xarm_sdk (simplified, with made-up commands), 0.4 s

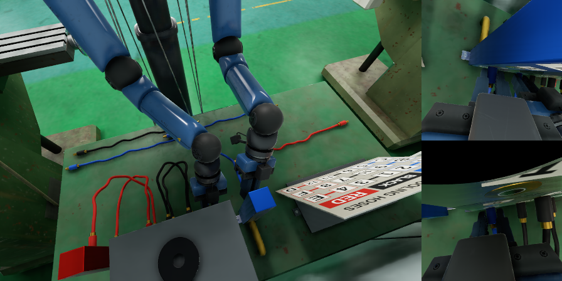R 622 15 63, 49 -15 -86, 1 -98 17, 19. L 620 133 123, 51 -29 -81, 0 -94 34, 15. Base. Camera 727 11 667, -49 11 -87, 28 96 -4
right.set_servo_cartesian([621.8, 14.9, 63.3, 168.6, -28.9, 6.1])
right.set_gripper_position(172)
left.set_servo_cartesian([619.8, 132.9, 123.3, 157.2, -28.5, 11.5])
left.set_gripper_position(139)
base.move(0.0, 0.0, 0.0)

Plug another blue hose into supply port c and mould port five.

right.set_servo_cartesian([617.3, 14.7, 64.4, 168.5, -28.7, 6.0])
right.set_gripper_position(266)
left.set_servo_cartesian([615.0, 133.4, 124.0, 157.3, -28.3, 11.6])
left.set_gripper_position(266)
base.move(-0.9, 0.0, 0.0)
